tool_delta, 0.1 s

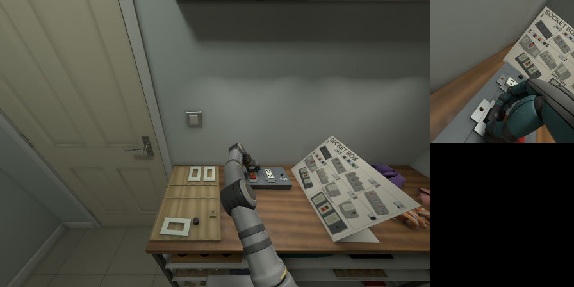R 216 612 611, 2 98 18, 100 -2 -1, 24, tips 14 21 104, 20 57 105, 6 57 105. Base. Camera 677, 0 57 82, 100 0 0

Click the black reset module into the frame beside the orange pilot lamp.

R497499507500499500485t503533486i498482494m498484493 B500500500
